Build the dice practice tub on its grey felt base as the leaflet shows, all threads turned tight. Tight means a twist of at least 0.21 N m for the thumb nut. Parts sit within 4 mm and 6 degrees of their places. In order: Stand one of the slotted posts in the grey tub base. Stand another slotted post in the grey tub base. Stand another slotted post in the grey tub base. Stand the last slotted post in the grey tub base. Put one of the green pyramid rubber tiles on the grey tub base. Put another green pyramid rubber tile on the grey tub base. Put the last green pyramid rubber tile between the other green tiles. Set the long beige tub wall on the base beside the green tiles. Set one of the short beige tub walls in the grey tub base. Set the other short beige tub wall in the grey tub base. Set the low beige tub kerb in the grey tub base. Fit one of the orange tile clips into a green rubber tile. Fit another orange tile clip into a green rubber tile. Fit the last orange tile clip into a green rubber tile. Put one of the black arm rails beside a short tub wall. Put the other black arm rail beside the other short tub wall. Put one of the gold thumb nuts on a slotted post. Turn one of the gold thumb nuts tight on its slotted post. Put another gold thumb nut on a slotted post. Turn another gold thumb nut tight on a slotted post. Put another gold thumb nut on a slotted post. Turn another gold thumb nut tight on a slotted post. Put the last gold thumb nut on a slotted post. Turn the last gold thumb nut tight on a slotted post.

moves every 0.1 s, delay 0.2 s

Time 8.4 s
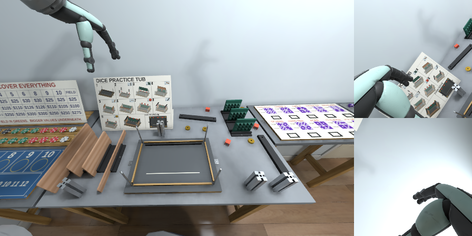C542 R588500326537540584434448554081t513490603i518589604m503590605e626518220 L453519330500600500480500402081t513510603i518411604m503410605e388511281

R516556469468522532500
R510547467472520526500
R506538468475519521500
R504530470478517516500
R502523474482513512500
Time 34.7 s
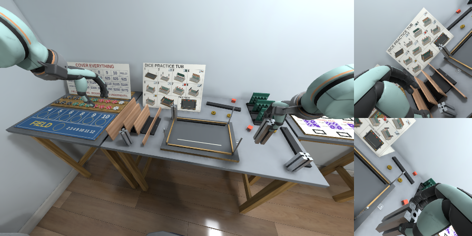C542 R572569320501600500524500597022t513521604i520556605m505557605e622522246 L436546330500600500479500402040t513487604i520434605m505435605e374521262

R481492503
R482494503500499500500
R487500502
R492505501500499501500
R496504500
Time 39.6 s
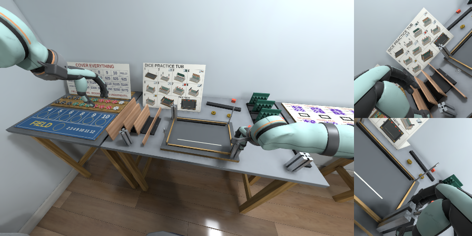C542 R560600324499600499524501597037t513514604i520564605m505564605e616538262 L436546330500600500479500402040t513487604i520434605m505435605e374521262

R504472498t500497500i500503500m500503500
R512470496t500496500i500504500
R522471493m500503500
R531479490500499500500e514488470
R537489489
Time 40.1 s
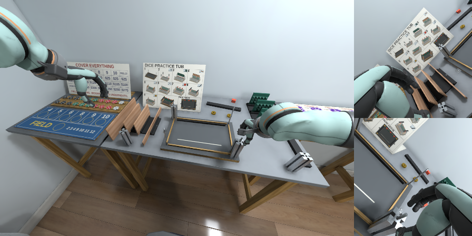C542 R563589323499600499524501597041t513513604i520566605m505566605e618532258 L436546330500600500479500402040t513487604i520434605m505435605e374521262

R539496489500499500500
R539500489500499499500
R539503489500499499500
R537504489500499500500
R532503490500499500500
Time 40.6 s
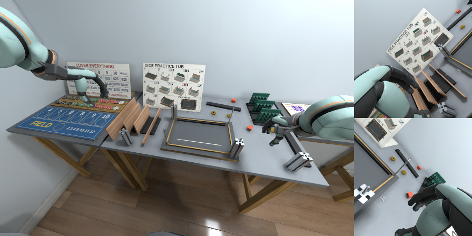C542 R582584318500600499522501597044t513511604i520568605m505568605e626529239 L436546330500600500479500402040t513487604i520434605m505435605e374521263

R526502492
R522502493
R521502494500499500500
R521502494
R521503493
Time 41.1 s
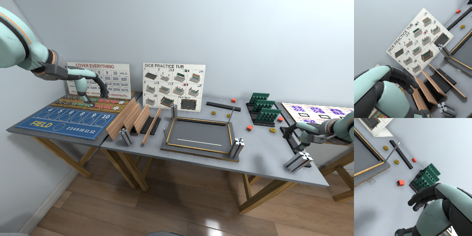C542 R600586313500600499520501598044t513511604i520568605m505568605e629528224 L436546330500600500479500402040t513487604i520434605m505435605e374521263

R521503493501500499500
R520504493
R520505494500499500500
R519507494
R512509495
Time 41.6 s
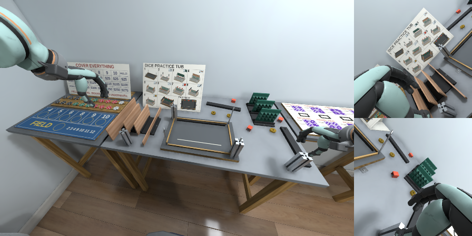C542 R611589310500600500519500598044t513511604i520568605m505568605e629528218 L436546330500600500479500402040t513487604i520434605m505435605e374521263

R506509497
R502505498
hold
hold
R500504499
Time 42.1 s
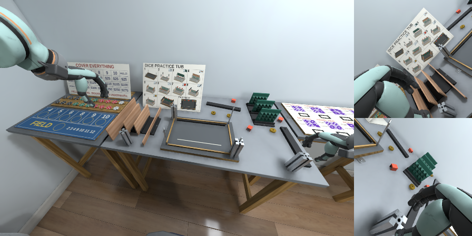C542 R617593308500600500519500598044t513511604i520568605m505568605e629529216 L436546330500600500479500402040t513487604i520434605m505435605e374521263

R500511500
R499517500
R499520500500499500500t500503500i500497500m500498500
R500518499t500506500
R500513499t500502500i500498500
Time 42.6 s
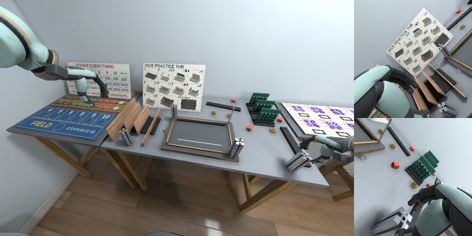C542 R617598309500600500519500598044t513511604i520568605m505568605e630530218 L436546330500600500479500402040t513487604i520434605m505435605e374521263

R499506499t500506500i499498500m500497500
Rt500499500i499500500m500499500
R500499499
Rt500501500i500497500m500498500
Rt500504500i501495500m500495500
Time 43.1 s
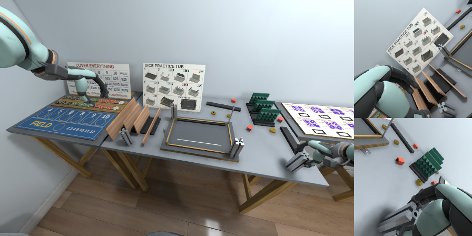C542 R617605309500600500518500598038t513515604i519565605m505565605e630532219 L436546330500600500479500402040t513487604i520434605m505435605e374521263

hold
Rt500504500i500495500m500495500
Rt500504500i500495500m500495500
Rt500504500i500495500m500495500
Rt499500500i500499500m500499500
Rt500507498i499497499m500498499
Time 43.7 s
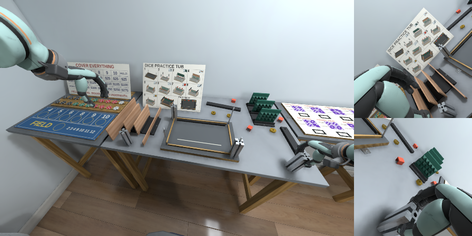C542 R617605309500600500518500598026t513519605i520558605m505558605e630532219 L436546330500600500479500402040t513487604i520434605m505435605e374521263

Rt501515496i499494498m500495497
Rt502519495i499491498m500492497
hold
Rt502518495i499490497m499491497
hold
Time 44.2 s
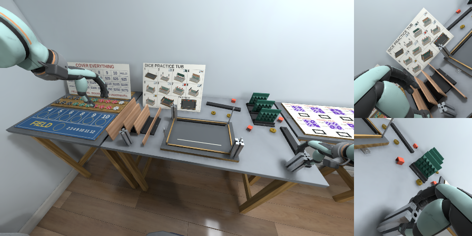C542 R617605308500600500518500598023t513522604i520557605m506557605e630532219 L436546330500600500479500402040t513487604i520434605m505435605e374521263

hold
R496495503
R492491508
R488486514
R484482520e498499520
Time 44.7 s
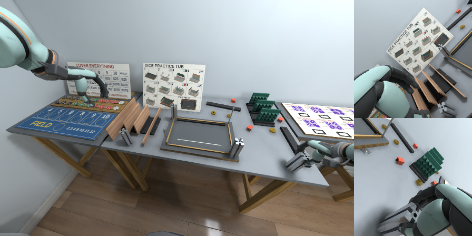C542 R616604310500600500518500598023t513522604i520557605m505557605e630532221 L436546330500600500479500402040t513487604i520434605m505435605e373521263

R480478526
R476474530501501499500
R473472532
R473471534
R473471535
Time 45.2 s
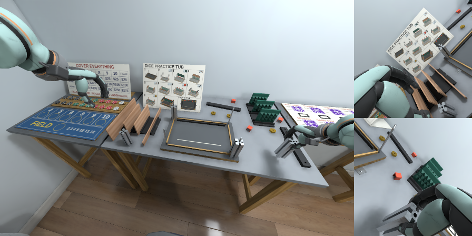C542 R605594324501600500519500598022t513522604i520557605m505557605e628532235 L436546330500600500479500402040t513487604i520434605m505435605e374521263

R473470535
R472470535
R473471534501501500500e477491538
R474473532
R476475529
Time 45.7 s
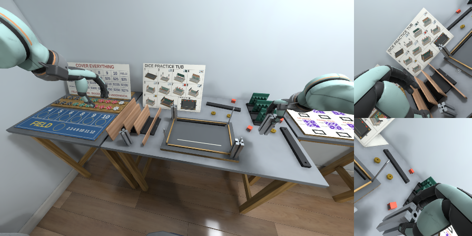C542 R592580342501600500519500598022t513522604i520557605m505557605e621531252 L436546330500600500479500402040t513487604i520434605m505435605e374521262

R480478525
R484481521
R485483519
R485485518
R485487518500501500500
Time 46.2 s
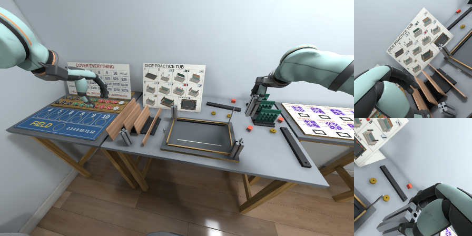C542 R580568358500600500520500598022t513522604i520556605m505557605e609527268 L436546330500600500479500402040t513487604i520434605m505435605e374521262

R485489519
R486496518
R488503516
R493508509
R498510502
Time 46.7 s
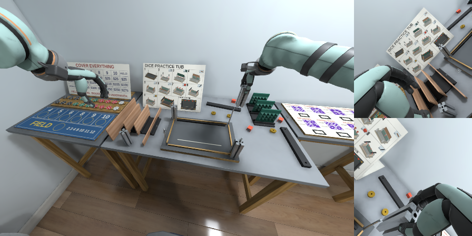C542 R572563369500600499520501598022t513522604i520556605m505557605e596527278 L436546330500600500479500402040t513487604i520434605m505435605e374521262

R501506498
hold
hold
hold
R501500500499500500500
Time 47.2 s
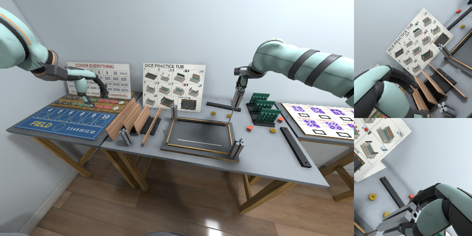C542 R570567372500600500520500598022t513522604i520556605m505557605e594529280 L436546330500600500479500402040t513487604i520434605m505435605e374521262

R502503501498499501500
R501504500
R501504499
R501504498
R500503497
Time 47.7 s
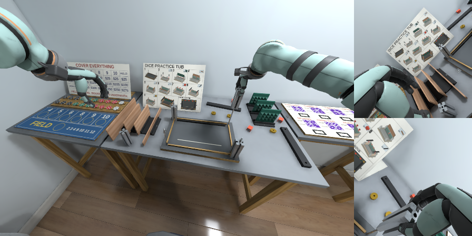C542 R570569373499600498520502598022t513522604i520556605m505557605e593530281 L436546330500600500479500402040t513487604i520434605m505435605e374521262

R500501498
hold
hold
hold
hold
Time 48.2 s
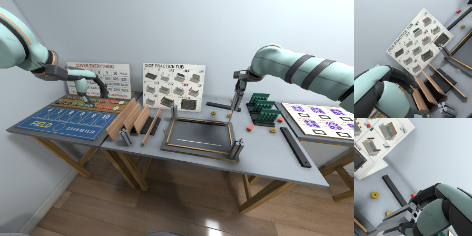C542 R570571373500600498520502598022t513522604i520556605m505557605e593531281 L436546330500600500479500402040t513487604i520434605m505435605e374521262

hold
R501497497
hold
R501498498
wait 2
R500504498
R500512498
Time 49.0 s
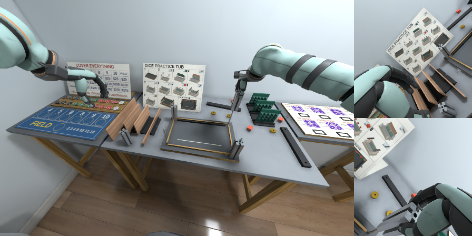C542 R570571372500600498520502598022t513522604i520556605m505557605e594531281 L436546330500600500479500402040t513487604i520434605m505435605e374521262

R501521499
R501529499
R500534498e500515503
R500536498e499515503
R500532498
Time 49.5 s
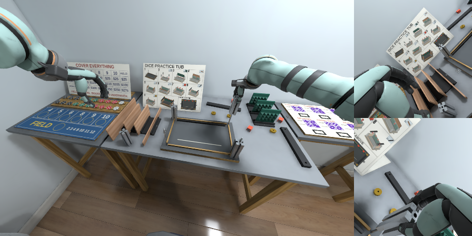C542 R570583372500600498520502598022t513522604i520556605m505557605e595537281 L436546330500600500479500402040t513487604i520434605m505435605e374521262

R501526498500501500500
R501518498
R500512498
R500507498
R501505498
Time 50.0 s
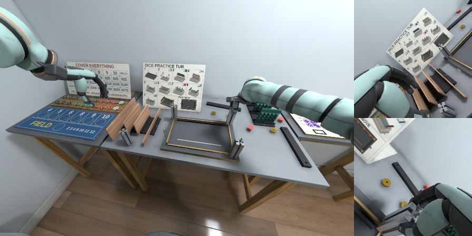C542 R570598372500600498520502598022t513522604i520556605m505557605e595543282 L436546330500600500479500402040t513487604i520434605m505435605e374521262

R501502499
R500499499
hold
hold
Rt500514496i499493498m500494498
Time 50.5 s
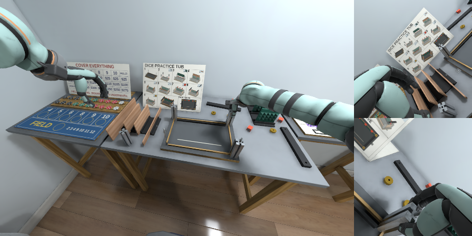C542 R570601372500600498520502598022t513522604i520556605m505556605e594545282 L436546330500600500479500402040t513487604i520434605m505435605e374521262

Rt500505499i500498499m500498499
Rt500499500i500501500m500501500
R501499498t500499500i500501500m500501500
Rt500498500i500502500m500502500
Rt500498500i500502500m500502500
Rt500495500i500505500m500505500
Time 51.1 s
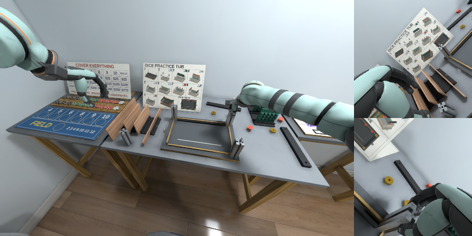C542 R570601372500600498520502598026t513520604i520558605m505558605e595544282 L436546330500600500479500402040t513487604i520434605m505435605e374521262

Rt500494500
Rt500496500
hold
R500497499i500501500m500501500 L501499499t500502500i500498500m500498500
R500492499 L500504501500501500500
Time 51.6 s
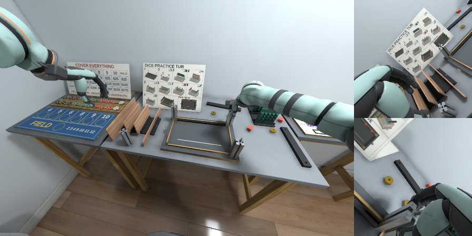C542 R570601372500600498520502598037t513514604i520563605m505563605e595545282 L436546330500600500479500402040t513487604i520434605m505435605e374521262

R501485498 L499510503500503500500m500498500
R501476497 L498519506500505500500
R502468494t500499500i500502500m500502500 L498526509500506500500
R505462486 L497534512500507500500
R508460477 L497540514501509500500
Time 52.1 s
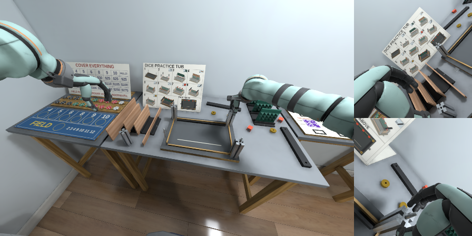C542 R571591371500600498520502598038t512514604i520564605m505564605e596540281 L435555333500600500472500404044t513489604i520432605m505433605e373522261

R511462469e522475479 L497541514501510500500
R514467463 L497539514500509500500
R516472458 L497538514500508500500
R517475455 L498538513501508500500
R518477453500500500500 L498535510501507500500
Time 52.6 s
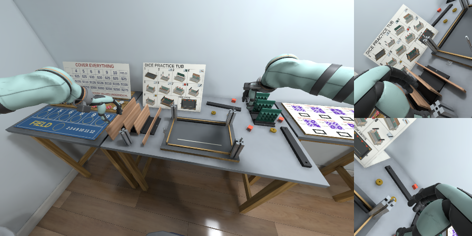C542 R576574357500600499520501598040t512513604i520566605m505566605e606529271 L433575341500600499458500409044t513489604i520432605m505432605e373525264

R518477452 L498529507501505501500
R518476451 L499521504
R518477451 L500514501500501500500
R518477452 L500506499
R518477452499499500500 L500501499
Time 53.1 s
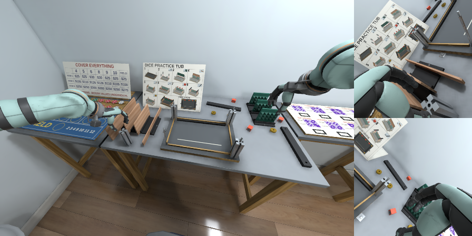C542 R585561331500600500520500598040t512513604i520566605m505566605e620522248 L432592346500600500449500414044t513489604i520432605m505432605e374530270

R517478453
R516479455500500501500
R514481461
R512484468499500500500
R509488477
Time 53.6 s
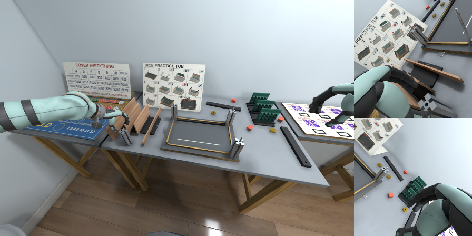C542 R594550307500600501520499598040t512513604i520566605m505566605e626520222 L432593346500600500449500414044t513489604i520432605m505432605e374530271

R506492485
R502495492
hold
hold
hold
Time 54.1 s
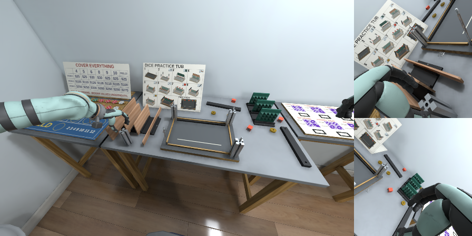C542 R597546298500600500520500598040t512513604i520566605m505566605e627521211 L432593346500600500449500414044t513489604i520432605m505432605e374531271

hold
hold
R500499499
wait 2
L500504499
L499511499
L499516499
L499519499t500498500i500503500m500502500
L498518499t500495500i499502500
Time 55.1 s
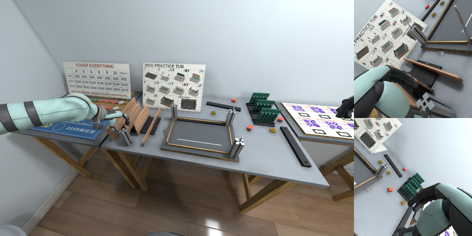C542 R597546298500600500520500598040t512513604i520566605m505566605e627521211 L432597346500600500449500414044t513489604i520432605m505432605e374532272

L498514499t500498500i500502500
L500507499t500493500i499503500m500503500
R500499499 Lt500501500i500501500m500501500
Lt500501500
L500498499t500499500i500503500m500502500
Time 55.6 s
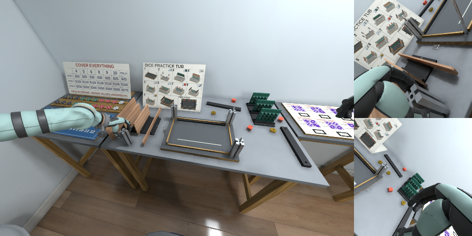C542 R597546298500600500520500598040t512513604i520566605m505566605e627521211 L431605346500600500449500414036t513484604i520435605m505435605e374534274

Lt500496500i500505500m500505500
hold
Lt500496500i500505500m500505500
Lt500496500i500505500m500505500
Lt500496500i500505500m500505500
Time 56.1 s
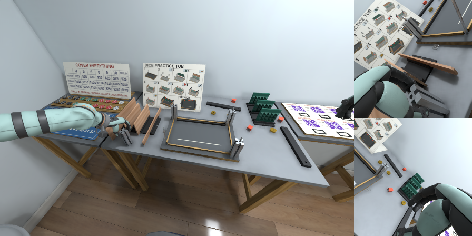C542 R597546298500600500520500598040t512513604i520566605m505566605e627521211 L431605346500600500449500414030t513482604i520440605m505440605e374534274

Lt500501500i500501500m500501500
Lt501493499i500503499m500502499
Lt501486496i499506498m500505497
Lt502480495i499509498m500508497
Li499509498
Lt502482495i499510497m499509497
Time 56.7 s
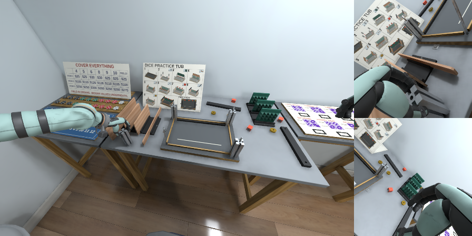C542 R597546298500600500520500598040t512513604i520566605m505566605e627521211 L431605346500600500449500414024t513480604i520443605m505443605e374534274

hold
hold
L501493499
L503487498
L508481497501499500500
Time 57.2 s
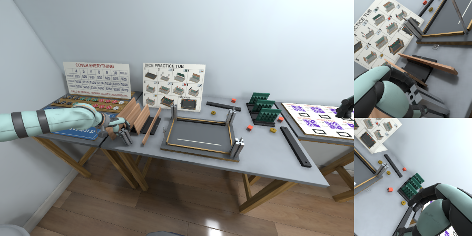C542 R597546298500600500520500598040t512513604i520566605m505566605e627521211 L431604346500600500449500414022t513478604i520444605m505443605e374534274

L514477497500497500500
L518477497500496500500
L519478497500496500500e505496508
L520479496500497500500e506495509
L520480496500497500500
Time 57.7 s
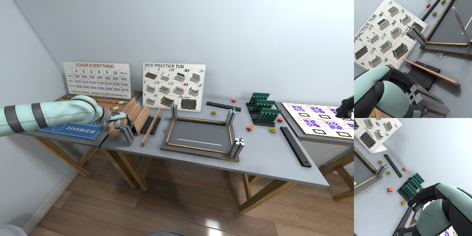C542 R597546298500600500520500598040t512513604i520566605m505566605e627521211 L437595345500600500452500412022t513479604i520444605m505444605e375532274

L520480496500496500500
L522479496500496499500
L525478496500496499500
L527475496500495500500
L530472495500494500500
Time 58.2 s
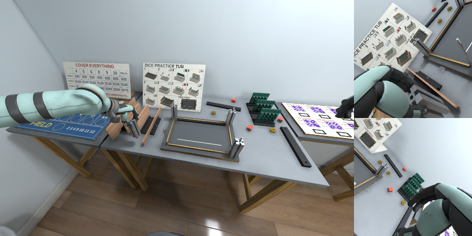C542 R597546298500600500520500598040t512513604i520566605m505566605e627521211 L448585344500600500459500409022t513479604i520444605m505444605e378530279

L531472495500494500500
L527475495500495500500
L523479496500496500500
L521481496500496500500
L520482496500496500500
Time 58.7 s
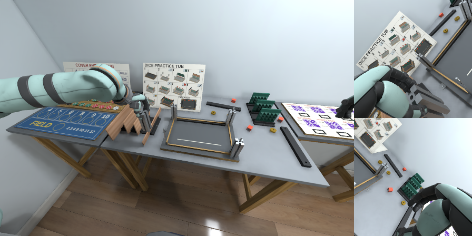C542 R597546298500600500520500598040t512513604i520566605m505566605e626521211 L464572342500600500469500405022t513479604i520444605m505444605e387527290

L521484496501497500500
L522486496501496500500
L521493496500496499500
L519501496500497499500
L511507497500498500500
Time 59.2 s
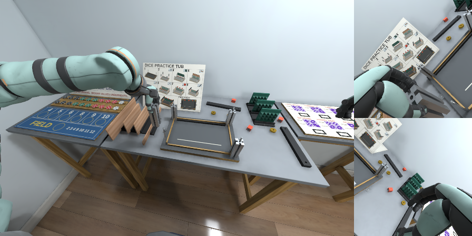C542 R597546298500600500520500598040t512513604i520566605m505566605e627521211 L476563340500600500476500403022t513479604i520444605m505444605e398522298

L503509498t501482494
L499506499
hold
hold
hold
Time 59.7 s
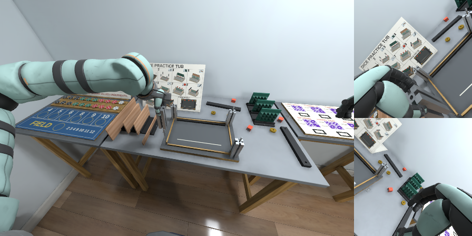C542 R597546298500600500520500598040t512513604i520566605m505566605e626521211 L481567339500600500479500402022t513478604i520444605m505444605e403523301

L500501500
L499503501499500500500
L499504501
L499504500
L499503499
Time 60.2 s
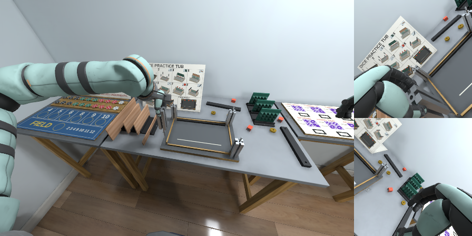C542 R597546298500600500520500598040t512513604i520566605m505566605e626521211 L482569340500600499479499402022t513479604i520444605m505444605e403524302

L499502498
L499501498
hold
hold
hold
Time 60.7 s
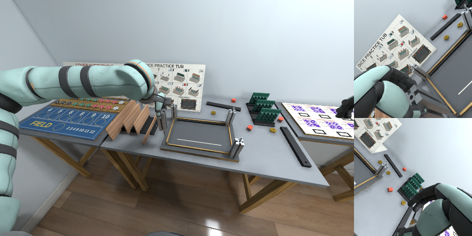C542 R597546298500600500520500598040t512513604i520566605m505566605e626521211 L481570340500600499479499402022t513479604i520444605m505444605e403525302

L500504499
L500512499
L499522499
L499529500
L499534500e501516505
L499536499
